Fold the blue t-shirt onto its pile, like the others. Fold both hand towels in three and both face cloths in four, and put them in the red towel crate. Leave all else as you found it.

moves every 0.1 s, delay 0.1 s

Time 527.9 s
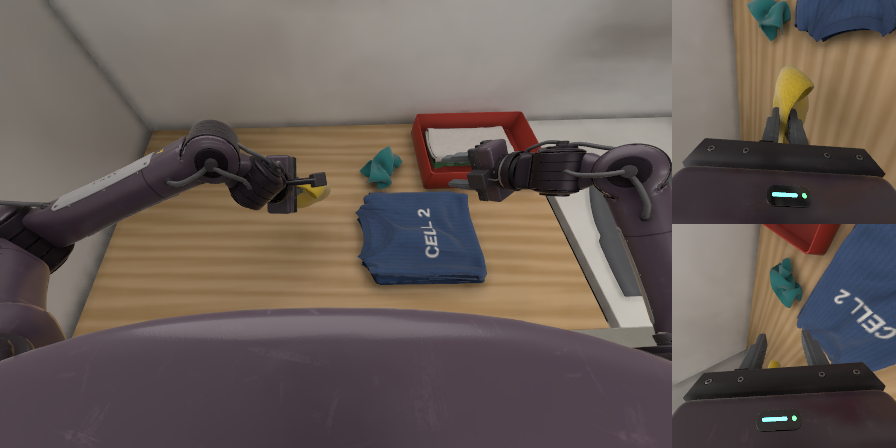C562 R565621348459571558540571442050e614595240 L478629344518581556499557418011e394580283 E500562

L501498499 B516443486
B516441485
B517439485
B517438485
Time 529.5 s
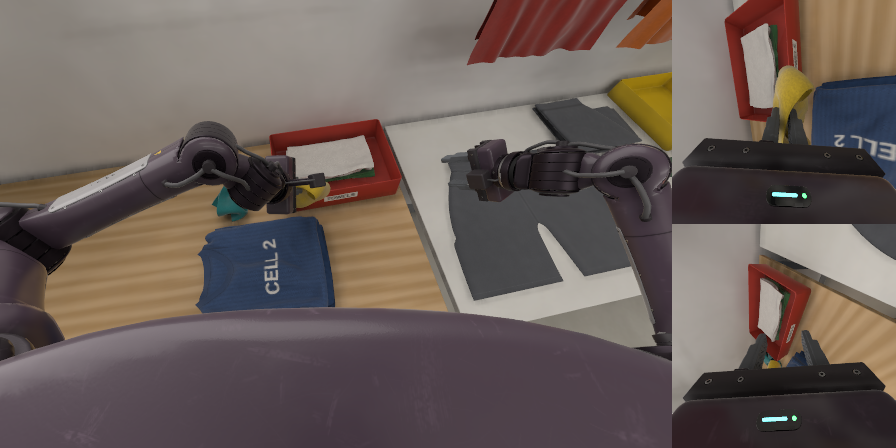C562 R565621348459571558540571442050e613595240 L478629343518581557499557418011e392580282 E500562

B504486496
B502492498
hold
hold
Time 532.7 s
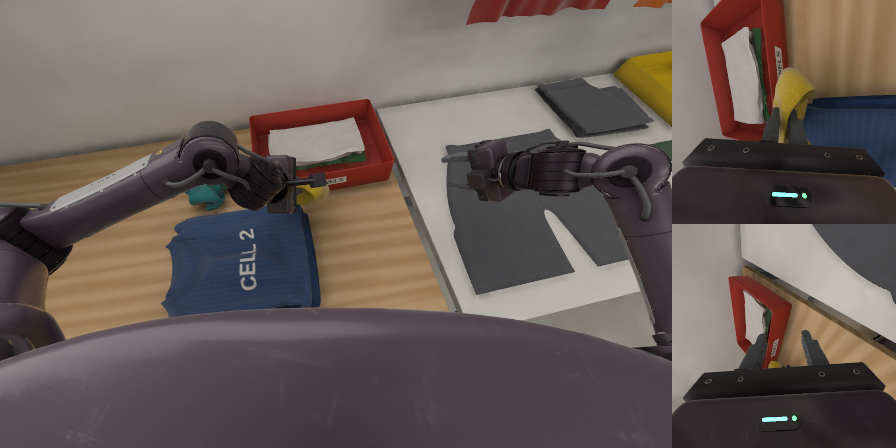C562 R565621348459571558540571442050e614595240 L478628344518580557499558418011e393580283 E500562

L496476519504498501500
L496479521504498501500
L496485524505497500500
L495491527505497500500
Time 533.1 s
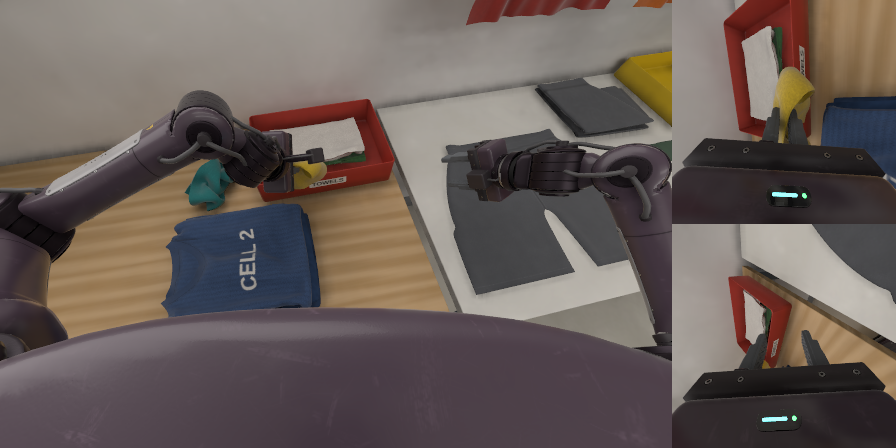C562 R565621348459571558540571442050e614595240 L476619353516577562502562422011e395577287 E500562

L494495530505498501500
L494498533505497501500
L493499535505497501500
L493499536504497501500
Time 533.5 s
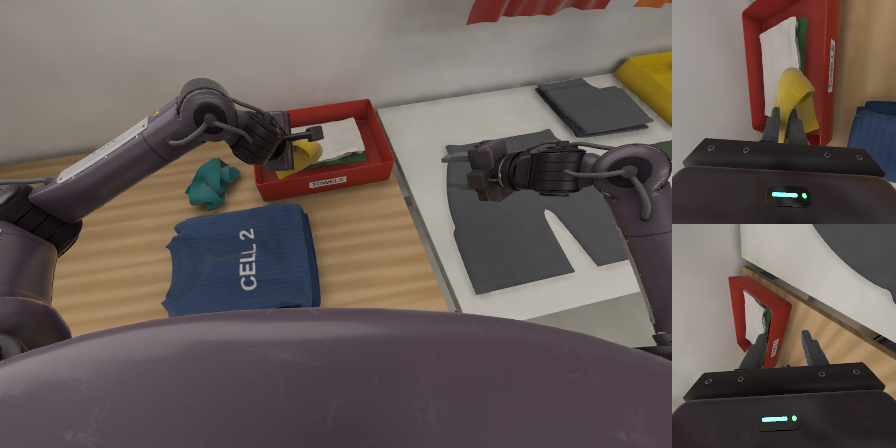C562 R565621348459571558540571442050e614595240 L474618368512573567505567426011e397577289 E500562

L493498537504497501500e509495510
L493498538505497501500e509494510
L493499537505497501500e511496510
L492500535504496501500e512498510
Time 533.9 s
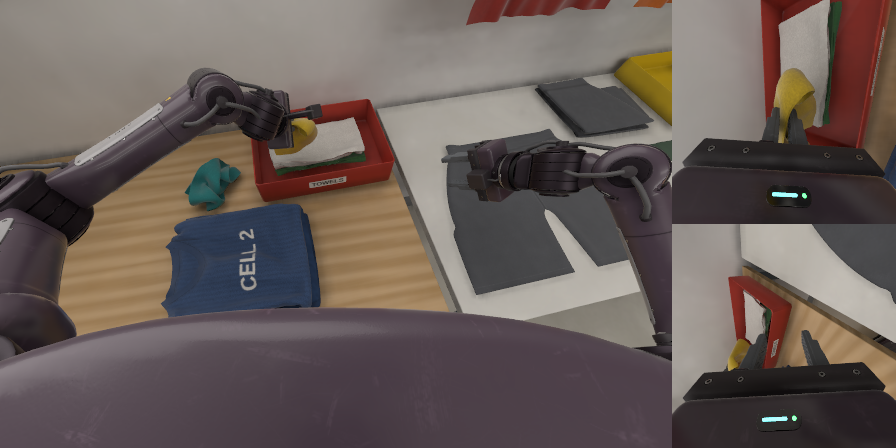C562 R565621348459571558540571442050e614595240 L471618385507570571507571430011e401575293 E500562

L492504533503496502500e514497511
L493507533503496502500
L493510531503496502500
L493512529504497502500
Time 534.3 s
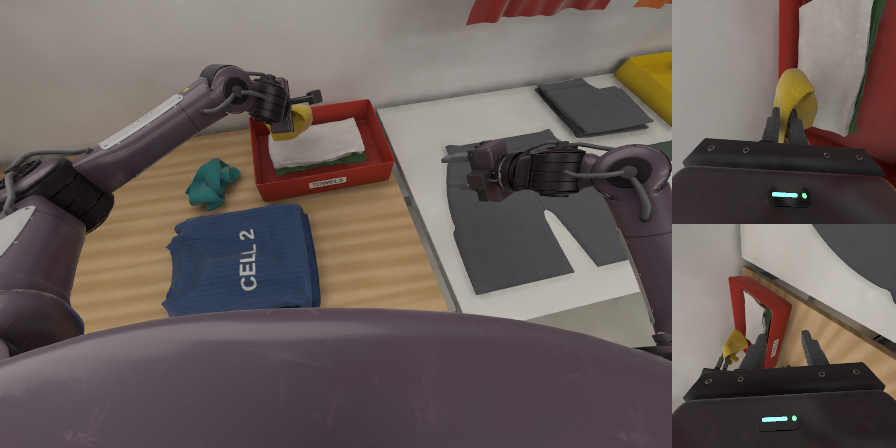C562 R565621348459571558540571442050e614595240 L469621400501568573509573432011e407574297 E500562

L493514527503497502500
L493515526503497501500
L494514524503497501500
L495513520503497501500
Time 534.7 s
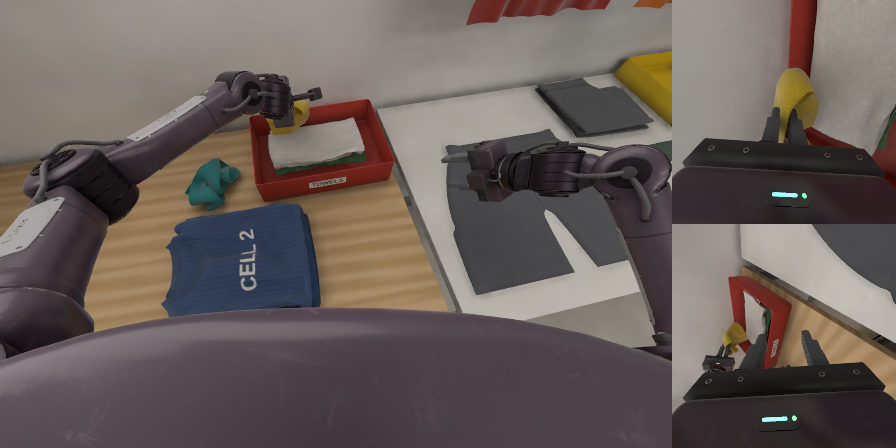C562 R565621347459571558540571442050e614595240 L466627413495566575510575435011e415574301 E500562

L497507511502498501500
hold
hold
hold
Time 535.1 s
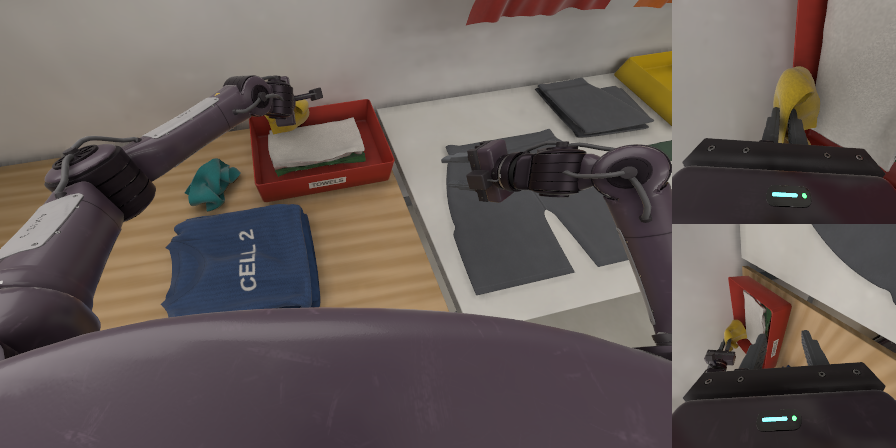C562 R565621347459571558540571442050e614595240 L465630417493564576510577436011e420574303 E500562

hold
hold
hold
L499503503501499500500
L499506507502498500500
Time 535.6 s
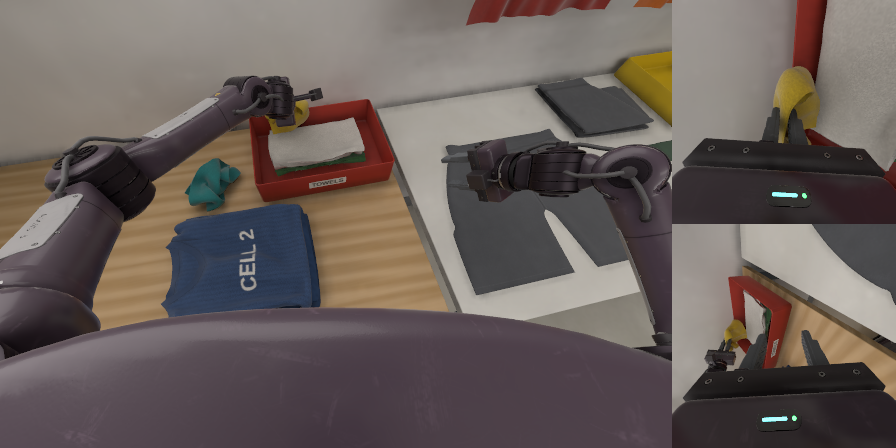C562 R565621347459571558540571442050e614595240 L465630418493564576510577436011e420574303 E500562

L500507507503498501500
L499507505503498501500
L499508501
L499508497500498500500
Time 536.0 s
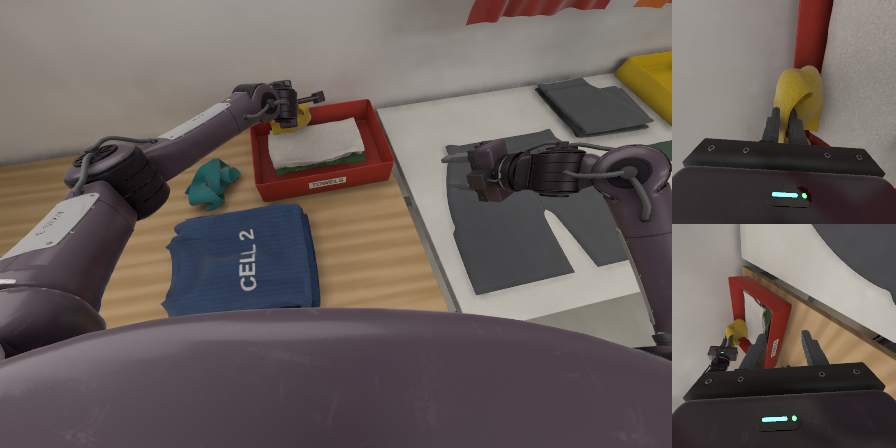C562 R565621347459571558540571442050e614595240 L465634421490562578511578439011e424575304 E500562

L500508494498498500500
L502509491498498500500
L502510488498498500500
L502510487497498499500
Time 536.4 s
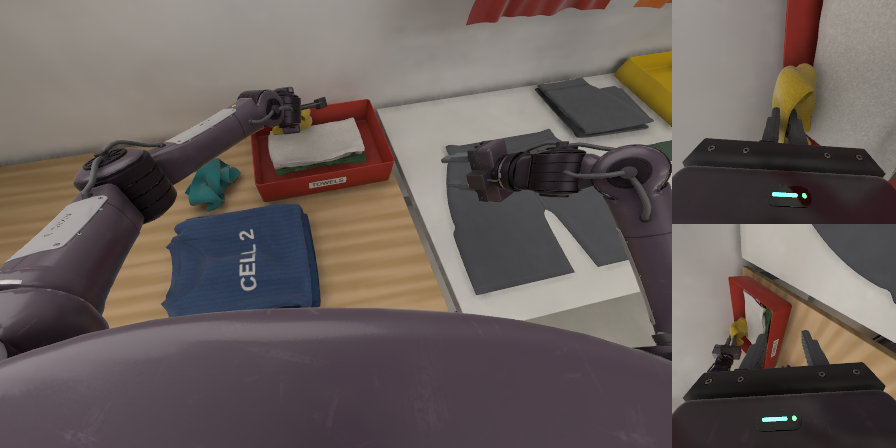C562 R565621347459571558540571442050e614595240 L466639418487564575512576437011e426577304 E500562

L501510487497498499500
L501510487497498499500
L501510487496498499500
L501510487494499499500
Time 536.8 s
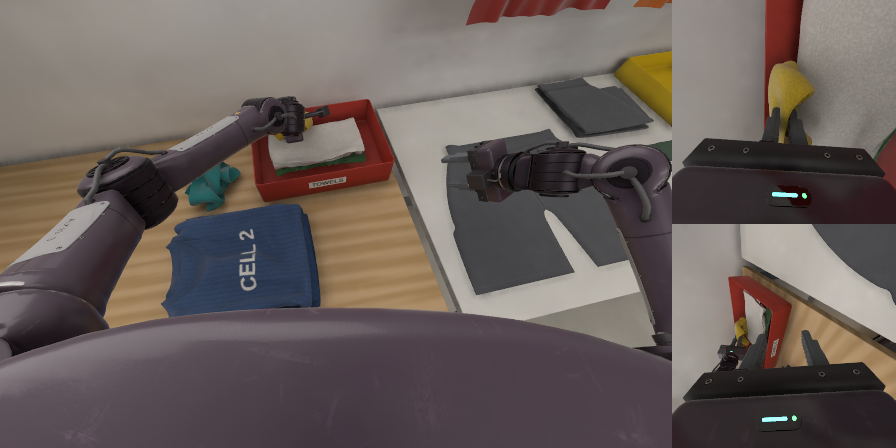C562 R565621347459571558540571442050e614595240 L467644413486568572515573433011e426579303 E500562

L502509488494499499500
L502509488494498499500
L502510487494498499500
L502509487494499499500
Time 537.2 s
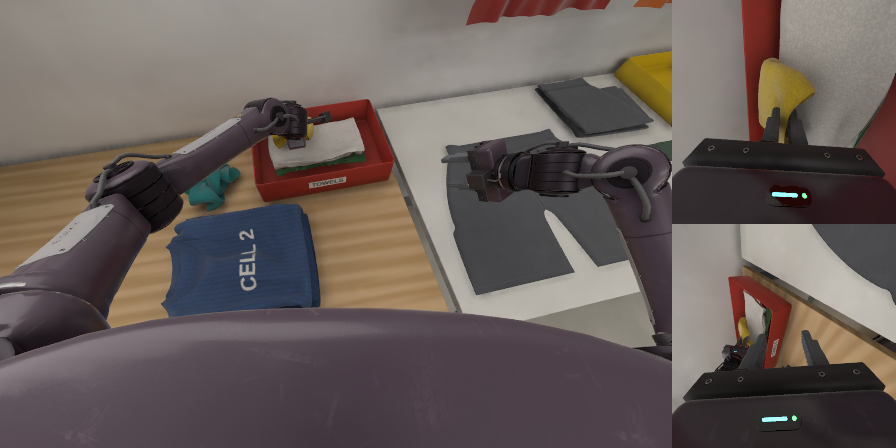C562 R565621347459571558540571442050e614595240 L468648408486574565517567428011e427581302 E500562

L501508488493499499500
L501508488493499498500e508499503
L501508488493499498500
L501507489493499498500
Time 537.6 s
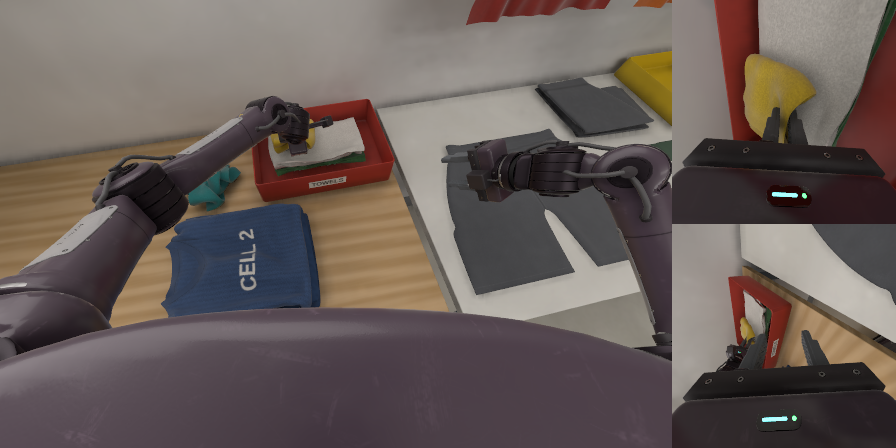C562 R565621347459571558540571442050e614595240 L469652403486580558519559422011e429582302 E500562

L502506489494499498500
L501506489494499498500
L500506490494499499500
L500505490494500499500
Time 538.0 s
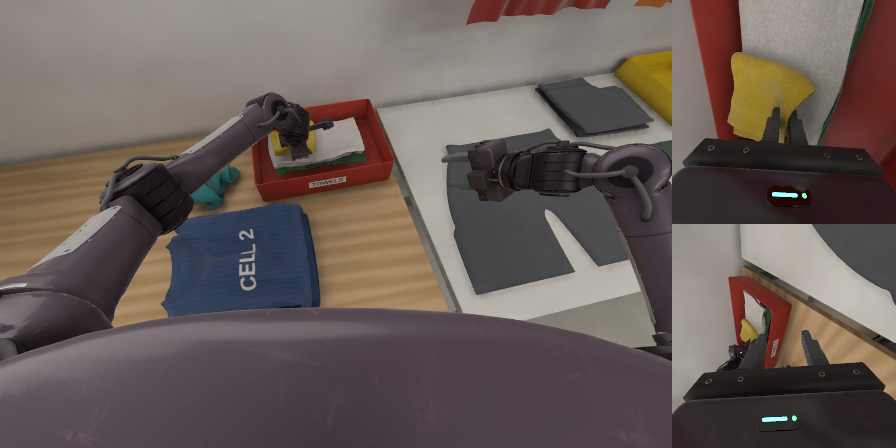C562 R565620347459571558540571442050e614595240 L470655399487586550521552417011e431582303 E500562

L500503493
hold
hold
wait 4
L498498498
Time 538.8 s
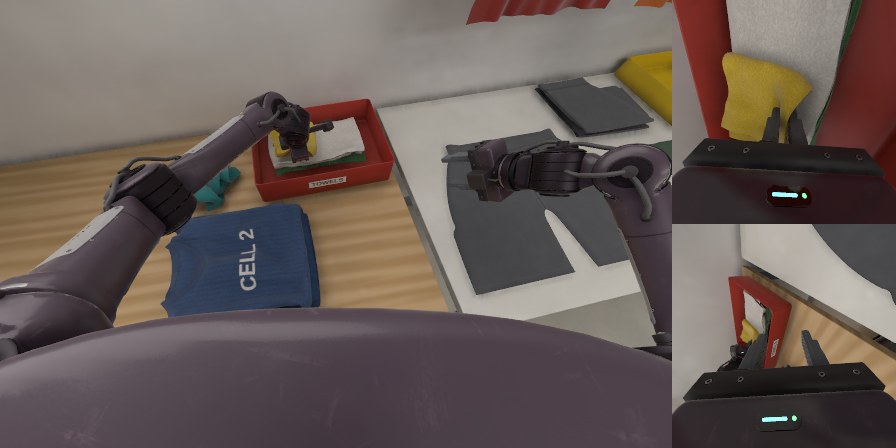C562 R565621347459571558540571442050e614595240 L470657398488587547521548415011e432583303 E500562

hold
hold
hold
L499492500503500500500
L498484502506500501500
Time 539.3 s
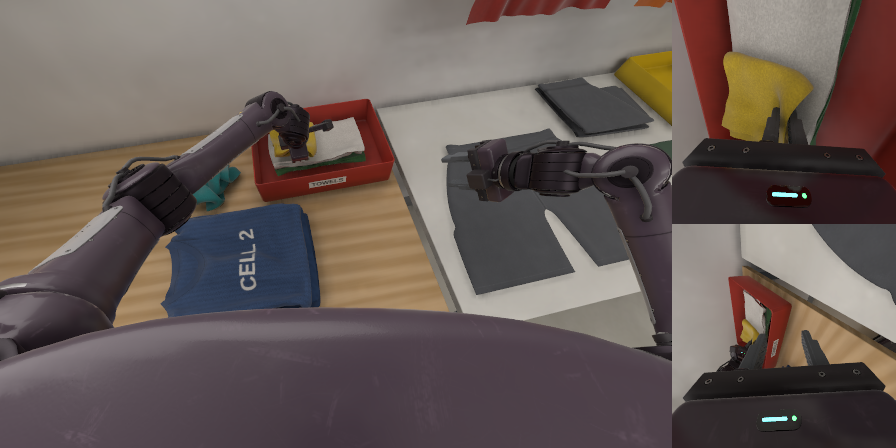C562 R565621347459571558540571442050e614595240 L470656398488587547521548415011e431583303 E500562

L497481502508500502500
L498479504510501503500
L498478505511501503500
L498477506512501502500
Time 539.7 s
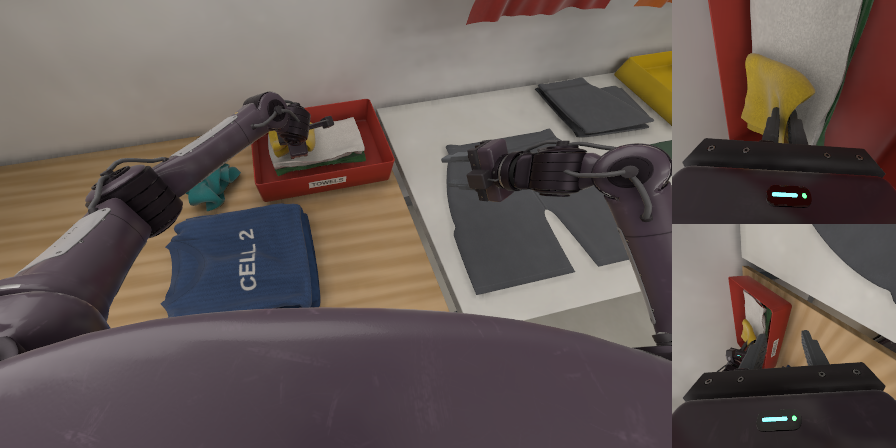C562 R565620347459571558540571442050e614595240 L470649399486581557519559421011e426582301 E500562

L497477507511501502500
L496475508511501503500
L497474510512501503500
L497475512511500502500
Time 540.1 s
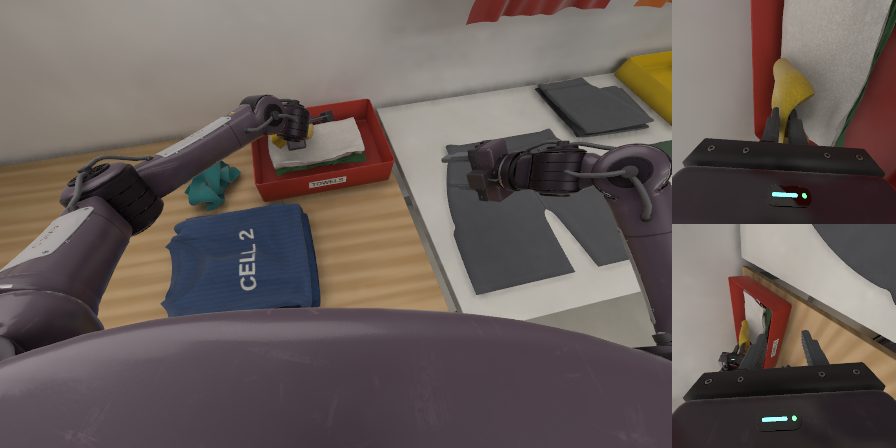C562 R565621347459571558540571442050e614595240 L469639403484570569516571432011e420580301 E500562

L495478513511500502500
L496482514511501502500
L495487516511501503500
L494491517510500502500
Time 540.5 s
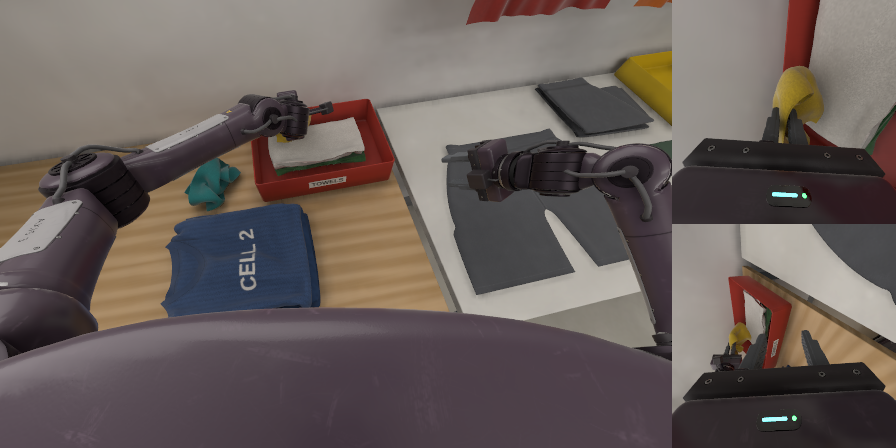C562 R565621348459571558540571442050e614595240 L468630409483558580513582444011e417575302 E500562

L495494517509500502500
L495496518508500502500
L495496519507500501500
L495497516507501501500
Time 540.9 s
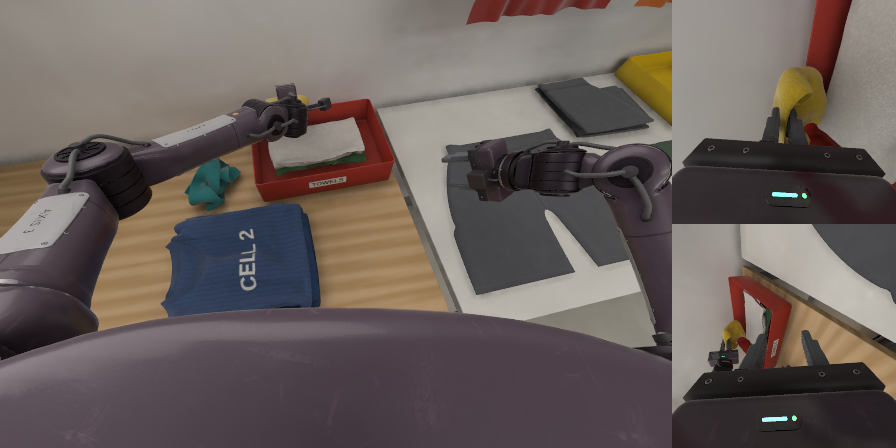C562 R565621348459571558540571442050e614595240 L466627417481546587510589455011e420573304 E500562

L497498509
hold
hold
hold
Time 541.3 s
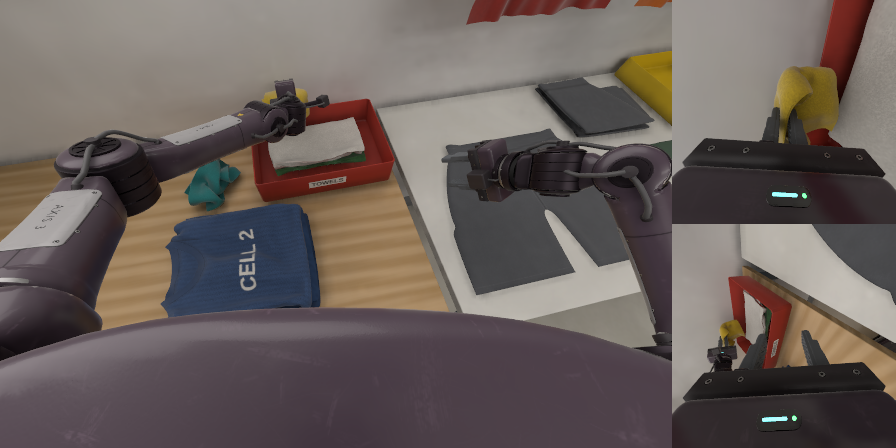C562 R565621347459571558540571442050e614595240 L465627422481541589509591460011e423572305 E500562

hold
hold
hold
hold
